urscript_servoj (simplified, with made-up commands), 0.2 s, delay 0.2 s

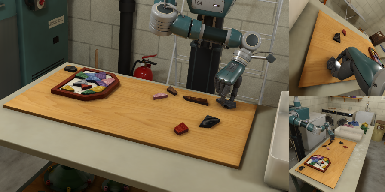R joints 70 -12 -101 88 -140 105 -56, 423 207 30, 1 0 -100, 91 -41 1, 21, tips 15 22 124, 15 73 125, 6 43 68, -10 41 61, -21 40 55. Torso joints 745. Base. Camera 1771 382 656, -85 -31 -43, -37 93 7
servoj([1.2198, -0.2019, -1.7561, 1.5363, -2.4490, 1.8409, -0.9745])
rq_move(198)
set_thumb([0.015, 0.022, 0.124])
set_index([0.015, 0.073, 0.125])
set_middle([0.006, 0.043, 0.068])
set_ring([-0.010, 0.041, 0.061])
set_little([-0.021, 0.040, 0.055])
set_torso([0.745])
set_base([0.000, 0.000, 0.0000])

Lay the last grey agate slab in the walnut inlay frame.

servoj([1.2611, -0.1918, -1.7084, 1.5805, -2.4044, 1.9009, -0.9634])
rq_move(237)
set_thumb([0.015, 0.027, 0.124])
set_index([0.015, 0.068, 0.125])
set_ring([-0.010, 0.041, 0.060])
set_little([-0.021, 0.040, 0.054])
set_base([0.000, 0.000, -0.0001])
